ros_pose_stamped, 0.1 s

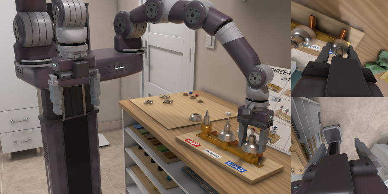R 358 -207 260, 0 0 -100, 0 -100 0, 94. L 576 275 75, 0 0 -100, 100 5 0, 57. Base. Camera 1013 -526 491, -74 61 -29, 64 77 -1
right_pose: {position: {x: 0.3582, y: -0.2067, z: 0.2600}, orientation: {x: 1.000, y: 0.000, z: -0.001, w: 0.000}}
right_gripper: {position: 0.0940}
left_pose: {position: {x: 0.5757, y: 0.2754, z: 0.0751}, orientation: {x: -0.691, y: -0.723, z: 0.002, w: 0.001}}
left_gripper: {position: 0.0568}
base: {forward: 0.0000, left: 0.0000, turn_left: 0.000}

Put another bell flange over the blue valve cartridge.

right_pose: {position: {x: 0.3585, y: -0.2063, z: 0.2600}, orientation: {x: 1.000, y: 0.000, z: -0.001, w: 0.001}}
left_pose: {position: {x: 0.5754, y: 0.2752, z: 0.0740}, orientation: {x: -0.690, y: -0.723, z: 0.003, w: 0.006}}
left_gripper: {position: 0.0728}
base: {forward: -0.0001, left: 0.0000, turn_left: 0.000}
